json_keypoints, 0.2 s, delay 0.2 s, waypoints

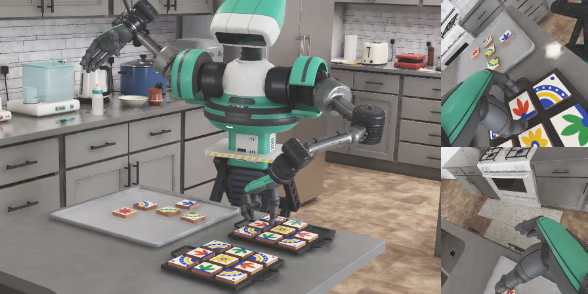R 415 -318 420, 77 23 -59, 4 -95 -31, 96, tips 15 -12 123, 21 106 124, 4 106 125, -13 107 122, -28 104 102. L 491 223 38, 0 -1 -100, 21 98 -1, 51, tips 15 -14 125, 24 -79 126, 6 -80 126, -10 -42 57, -22 -42 51. Base. Camera 2230 836 632, -90 -38 -21, -39 92 3
{"right": {"points": [322.4, -344.7, 490.8, 412.9, -262.5, 437.8, 417.2, -372.5, 401.4], "thumb": [15.0, -12.0, 123.1], "index": [21.1, 105.6, 124.2], "middle": [3.9, 106.3, 125.3], "ring": [-12.5, 106.7, 121.6], "little": [-28.1, 104.4, 102.2]}, "left": {"points": [490.9, 223.7, 157.9, 498.0, 257.3, 37.6, 483.5, 187.9, 38.3], "thumb": [15.1, -13.9, 124.5], "index": [24.2, -79.5, 125.5], "middle": [6.4, -80.3, 125.6], "ring": [-9.8, -41.8, 56.8], "little": [-21.9, -41.7, 51.1]}, "base": [0.0, 0.0, 0.000]}

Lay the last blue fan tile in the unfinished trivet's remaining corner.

{"right": {"points": [322.1, -345.0, 490.7, 412.7, -262.7, 437.8, 417.1, -372.8, 401.4]}, "left": {"points": [488.7, 203.8, 175.0, 496.1, 237.7, 54.8, 480.9, 168.8, 55.1], "index": [24.1, -79.7, 125.5], "middle": [6.4, -80.1, 125.6], "ring": [-9.8, -40.8, 62.5], "little": [-21.4, -39.6, 55.3]}, "base": [0.1, 0.2, 0.000]}
